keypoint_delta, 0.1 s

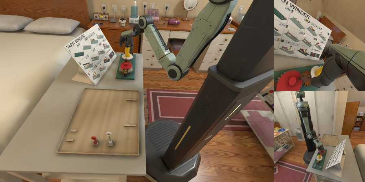R -58 461 916, -9 99 8, -73 -11 68, 54, tips 20 7 149, 20 109 150, 8 52 90, -13 48 79. Base. Camera 630, 4 70 71, 100 -5 0

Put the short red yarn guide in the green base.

R492500453492498505508503482t500511500i500491500m500500499r500500500 B500500500
